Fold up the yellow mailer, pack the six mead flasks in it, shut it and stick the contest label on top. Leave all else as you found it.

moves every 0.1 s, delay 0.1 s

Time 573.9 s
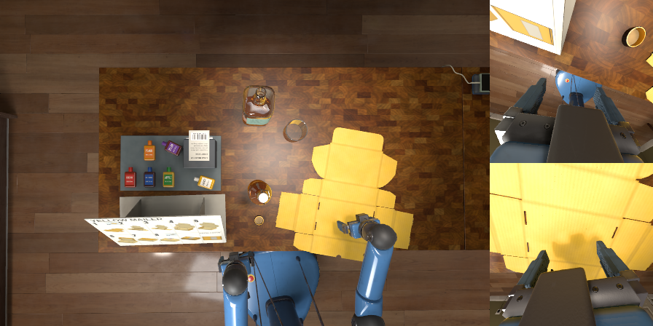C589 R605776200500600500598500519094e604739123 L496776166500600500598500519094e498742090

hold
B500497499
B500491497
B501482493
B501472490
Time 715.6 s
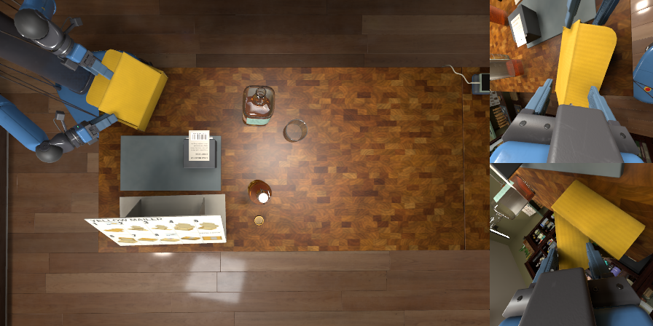C589 R383764296572538558440576525056e277743311 L384746328544585471421552533070e326743401

R493493475499499502524 L502513500
R502485473492491504500 L501508499
R514480476482482506500 L500503499
R526478481473473507500
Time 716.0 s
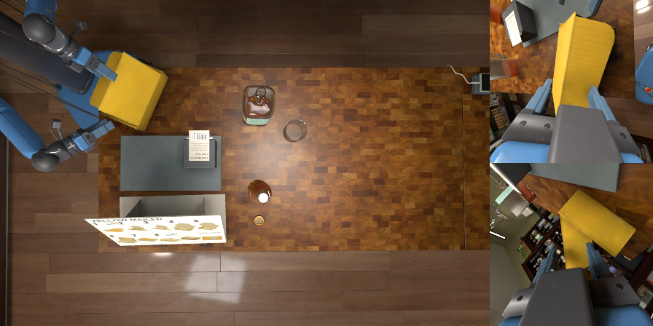C589 R382761288568543560437576517056e283742305 L385751328544585471421552533070e325743403

R533480487468467508500
R536491498468468508500
R538505510471471507500
R541516522472472507500
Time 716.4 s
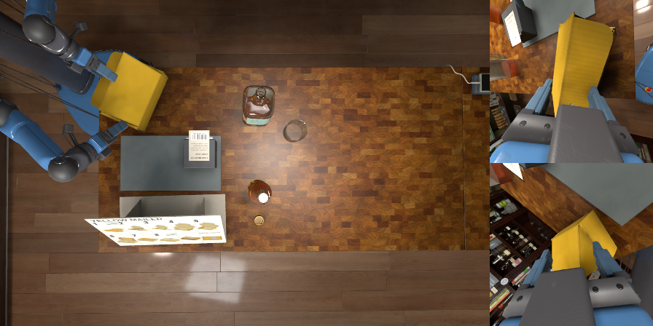C589 R396754283534576556436562455080e311733290 L385751327544585471421552533070e325743403

R543522529473474507500
R538526532479480505500
R530528532485487503500
R518534532492493501500
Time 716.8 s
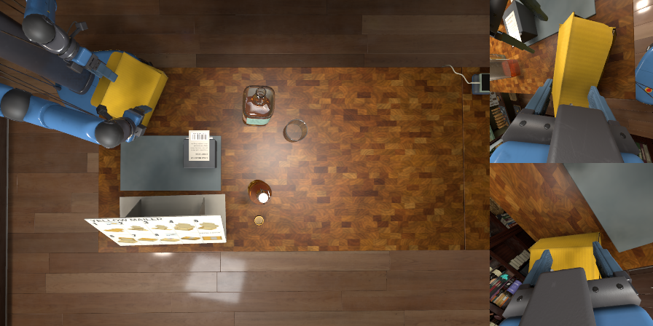C589 R414763294508595531457531415080e333720297 L385751327544585470421552533070e325743403

R508538532
R502533527
R499523521 L500501500
R496513512 L504507498500500501500
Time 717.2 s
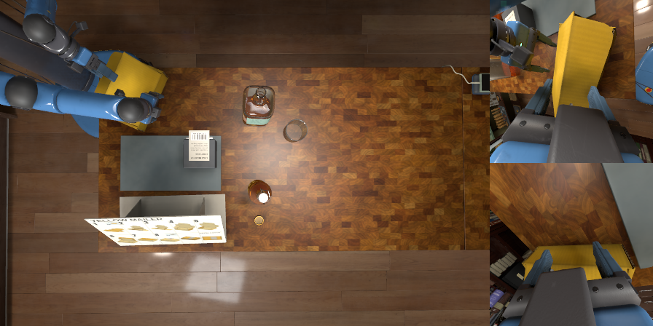C589 R419778308504597524463524410080e337718304 L385751327544585471421552533070e325743404

R494504505 L508514497502500504500
L510517496504500508500
L510518495505500511500
L507518496505500512500
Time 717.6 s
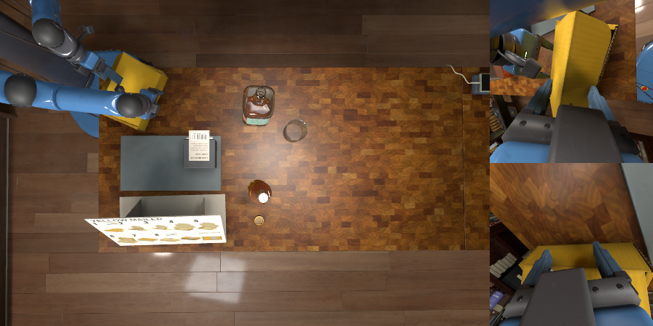C589 R417781312505597525462525411080e335720306 L388756326538588473418546534070e327742401

L504518498505500512500
L500519501504500510500
L496519502502500506500
L495516502501500501497
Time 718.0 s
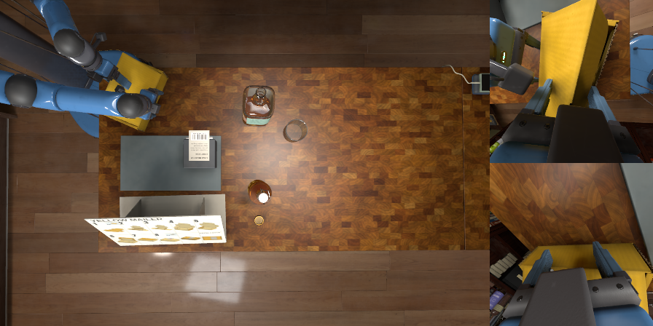C589 R417781311505597525462525411080e335720306 L390764326521596480411528537071e333741395

L495512502500500499508
R500500500 L497508501499500499500
hold
hold
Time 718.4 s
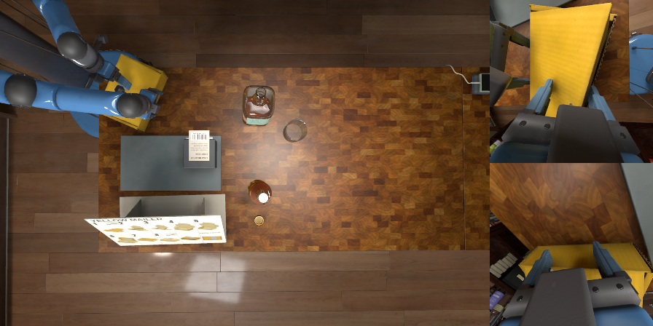C589 R417781311505597525462525411080e335720306 L388769326522595480411528537069e330742398

hold
hold
hold
R503490491
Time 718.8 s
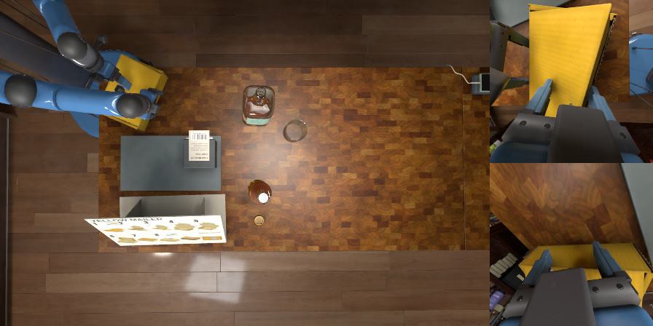C589 R417781311505597525462525411080e335720306 L388769326522595480411528537070e330742398

R504480480
R500477467
R493478455 L500501500501500501500
R481479445 L499502501503500505500
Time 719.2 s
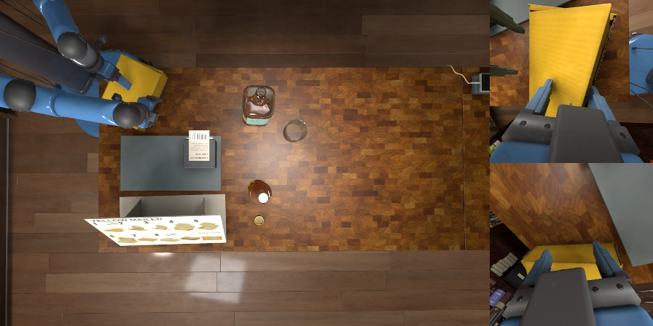C589 R417773300505597525462525411080e336719302 L388769326522596480411528537070e330742398

R469481442499500499500 L498505501504500511500
R463481455497500495500 L497509501503500517500
R460480472494501491480 L497510501501500521500
R455485483490501490500 L498509502498500519500
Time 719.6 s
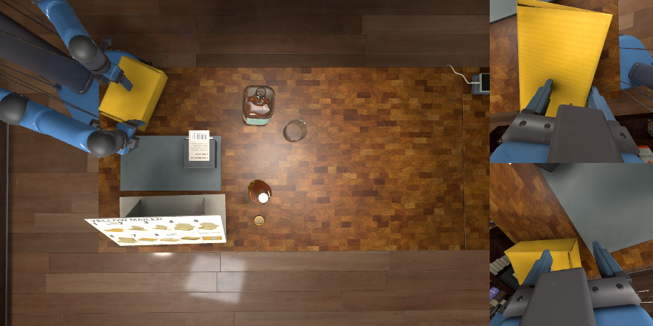C589 R404764278512597522463525410080e327724293 L387772326503599484408509537070e335741394

R449491488487500490500 L499507502496500515500
R442497490486501493500 L499505501497500510500
R436502490486502497500
R440507490488502500500 L499494500498499497500
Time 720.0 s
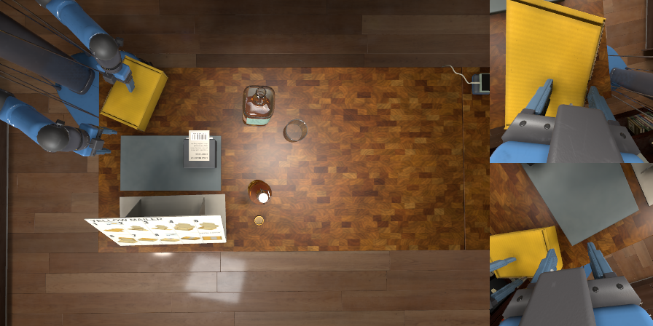C589 R380760272525597503465512407060e304737300 L387774327484596479408493538070e340739392

R451511492492502503500 L500480499496498491470
R465512495496502505500 L509473494497491491500
R477512498498502505500 L521477489499481497500
R487509499 L532486481494471500500
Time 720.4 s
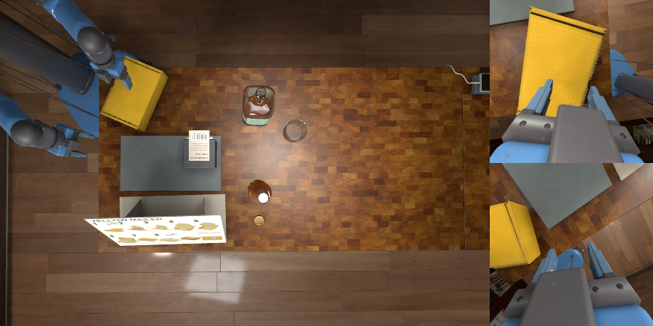C589 R360764269521597492462501408060e286742307 L389765325496597474404503528070e339740393

L541494475486464499500
R500501500500500501500 L544498474480461498500
L543498475477461498500
L542498476475463500500
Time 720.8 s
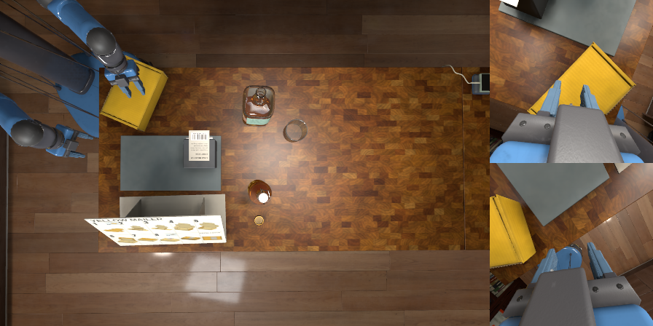C589 R358766268519598491461500408060e283743308 L408763314516588456404504472040e342738391

L542498477474465501500
L543500475471467503500
L544501474466469505500
L542502477465471508500
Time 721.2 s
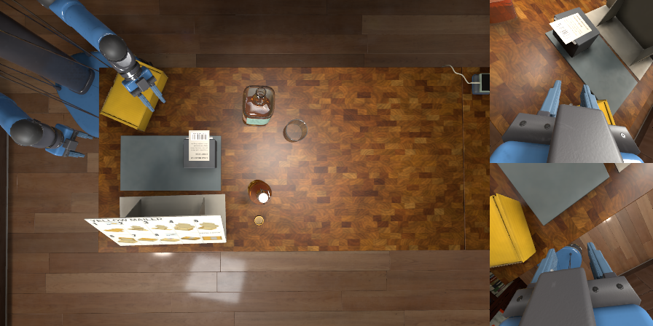C589 R358766269519598491461500408060e283743308 L427762304542567438431479431040e343738391

L537503481466474510500
L530503485468477512500
L523505489471480515500
L518505490472483516500
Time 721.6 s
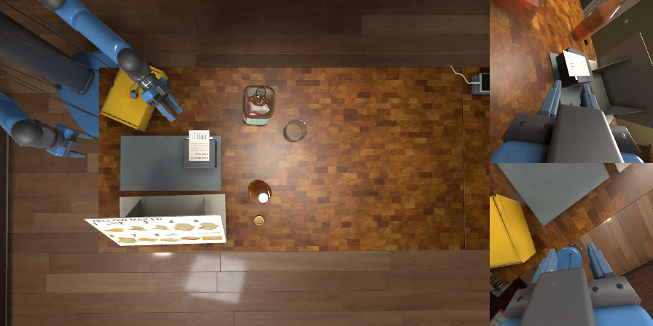C589 R358766268519598491461499408060e283743308 L442764295558542430466434433040e346737389

L515506491472485517500
L513505494476488515500
L509504496482493511500
L505502498489496507500
